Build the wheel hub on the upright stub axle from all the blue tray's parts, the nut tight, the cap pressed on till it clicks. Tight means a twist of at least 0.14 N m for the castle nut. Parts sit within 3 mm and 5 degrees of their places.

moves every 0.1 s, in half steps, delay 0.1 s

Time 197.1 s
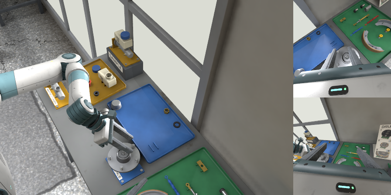C550 R510694322547543577570535438128e473742237 L487747397559581501503500400049e419715473

L592528585501476497500
L592532585501476497500
L592536585501474497500
L591540584501474497500
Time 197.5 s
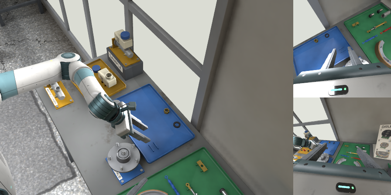C550 R510694322547543577570535438128e473742237 L503751411558581510517500401049e418716474

L590542582501476497500
L590544582501476497500
L590546582501476497500
L588548579501474497500e526504466
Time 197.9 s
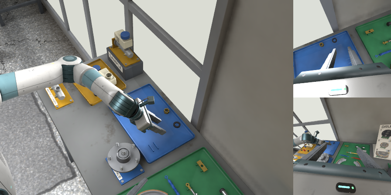C550 R510694322547543577570535438128e473742237 L519758425556581518531500405049e420718471

L579546573501474497500e530504461
L568540563501476497500
L552534550502478499500
L536528536502482499500
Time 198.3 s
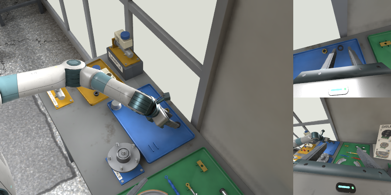C550 R510694322547543577570535438128e472742237 L533766438553580526544500410049e425719465

L523520523501486497500
L510512512501492497500
L504506507
L499500503
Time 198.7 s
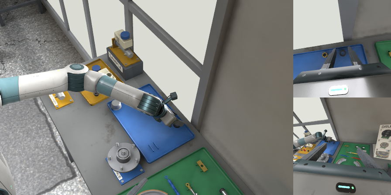C550 R510694322547543577570535438128e472742237 L538770443551580531552500415049e427720461

hold
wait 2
L498510501
L498522501
L498532501
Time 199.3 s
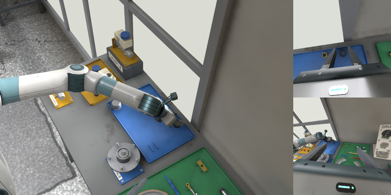C550 R510694322547543577570535438128e472742237 L538771443551580532553500415049e428720460

L498530501
L497524499
L497516499
L497508499
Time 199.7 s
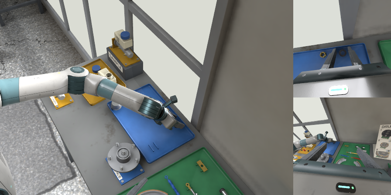C550 R510694322547543577570535438128e472742237 L539776443551580532553500415049e427723459

hold
hold
hold
L498498501500500500460
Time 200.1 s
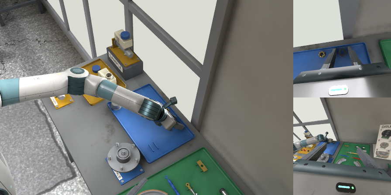C550 R510694322547543577570535438128e472742237 L539777443551580532553500415049e427724459

L498498501500500500460
L497496499500500500468
hold
hold
L496488501500504500500
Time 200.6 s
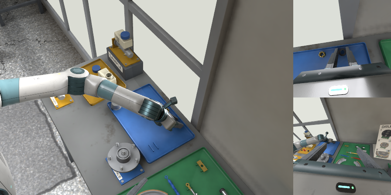C550 R510694322547543577570535438128e472742237 L539777443551580532553500415031e427724459

L492476496500508500500
L480462484500514500500
L466452470500518500500
L445444453500522500500
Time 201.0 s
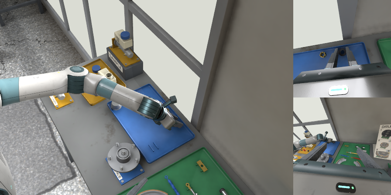C550 R510694322547543577570535438128e472742237 L537774442553580529548500412031e425722463

L429438439500522500500
L417434428500522500500
L411434422498524501500
L408436422498524501500
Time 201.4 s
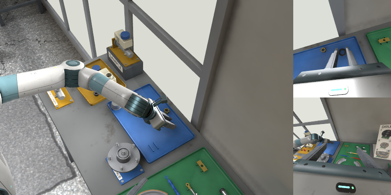C550 R510694322547543577570535438128e472742237 L528765433556579524538500408031e422720468

L407440420498524501500
L407442420500524500500
L404446420501524502500
L404448420501524502500e499478510
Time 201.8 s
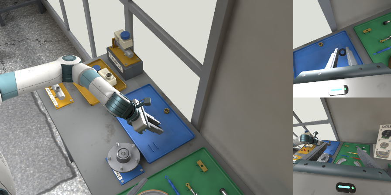C550 R510694322547543577570535438128e472742237 L513755420559579515525500403031e419718473

L402450416499522503500e505478504
L402454416498522501500e507480500
L401460415498524501500
L408472422498524501500
